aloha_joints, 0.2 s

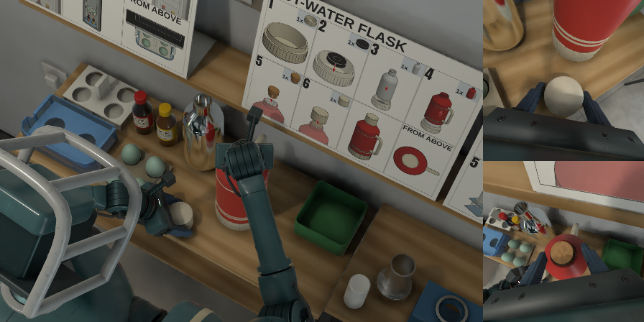R joints 41 15 -41 98 -152 83 16, 557 -38 260, 53 29 -80, 50 -87 2, 66. L joints 25 29 -63 88 -153 40 16, 462 64 22, 46 -40 -79, -66 -75 0, 71. Torso joints 505. Base. Camera -223 -440 1665, 46 24 -85, 50 -87 3
[0.435, 0.512, -1.097, 1.539, -2.677, 0.694, 0.272, 0.65, 0.709, 0.254, -0.717, 1.716, -2.649, 1.449, 0.285, 0.60, 0.505, 0.000, 0.000, 0.000]

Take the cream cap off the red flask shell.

[0.435, 0.513, -1.097, 1.541, -2.679, 0.697, 0.274, 0.74, 0.706, 0.251, -0.721, 1.704, -2.654, 1.433, 0.283, 0.60, 0.505, 0.000, 0.000, 0.000]
